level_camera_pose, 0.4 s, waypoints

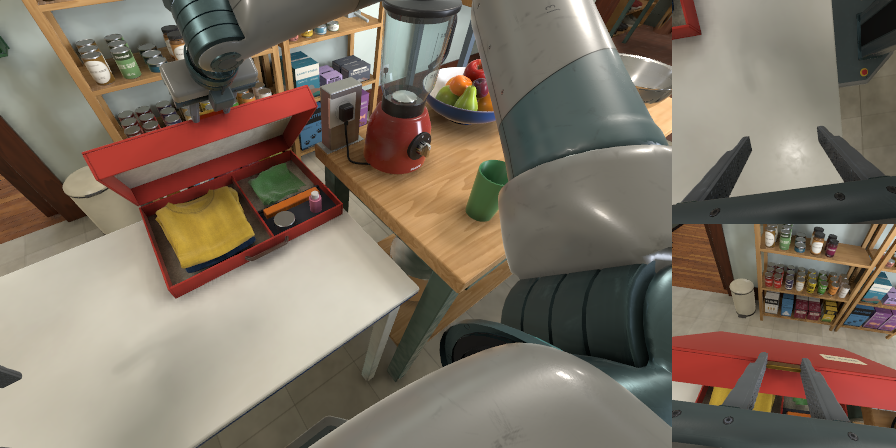R -245 306 552, -40 71 58, 83 0 56, 50. L -448 483 68, 0 100 0, 56 0 -83, 100. Base. Camera 625, 0 76 65, 100 0 0
R439577388460571558583500556050 L388621267500600500556500417100 B500500500

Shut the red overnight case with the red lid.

R445583379459570559583500556040
